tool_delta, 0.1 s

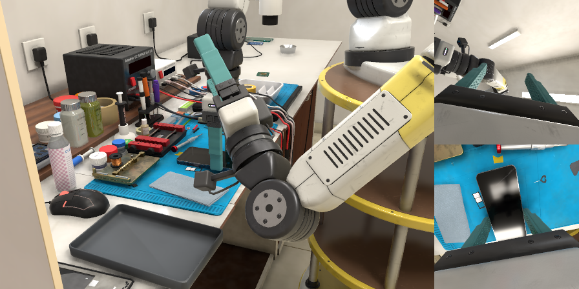R 8 385 797, 0 100 0, 36 0 93, 75. L -13 155 644, -35 -53 78, -16 -78 -60, 89. Camera 1186, -1 41 91, 100 2 0

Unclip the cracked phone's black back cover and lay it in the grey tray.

R500500499500500500490 L500500500500500500500
